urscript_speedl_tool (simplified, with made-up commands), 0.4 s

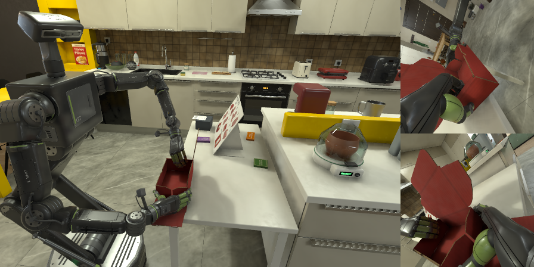R -106 616 716, -2 21 98, 100 -3 2, 96, tips 15 -27 114, 21 122 113, 4 121 117, -12 121 112, -25 116 93. L -88 614 921, 37 92 -11, 11 7 99, 11, tips 17 -39 122, 21 -64 125, 4 -65 124, -12 -65 121, -27 -65 109. Base. Camera 1394, 1 43 90, 100 -2 0

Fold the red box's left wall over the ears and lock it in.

right: speedl(in_tool([0.000, 0.000, 0.000, 0.00, 0.00, 0.00]), a=5)
right: rq_move(0)
right: set_thumb([0.000, 0.000, 0.000])
right: set_index([0.000, 0.000, 0.000])
right: set_middle([0.000, 0.000, 0.000])
right: set_ring([0.000, 0.000, 0.000])
right: set_little([0.000, 0.000, 0.000])
left: speedl(in_tool([-0.011, 0.003, 0.014, 0.06, -0.67, 0.22]), a=5)
left: rq_move(218)
left: set_thumb([-0.004, 0.015, 0.004])
left: set_index([0.002, -0.011, 0.005])
left: set_middle([0.000, 0.000, 0.002])
left: set_ring([0.000, 0.000, 0.000])
left: set_little([0.000, 0.003, 0.000])
set_base([0.000, 0.000, 0.000])
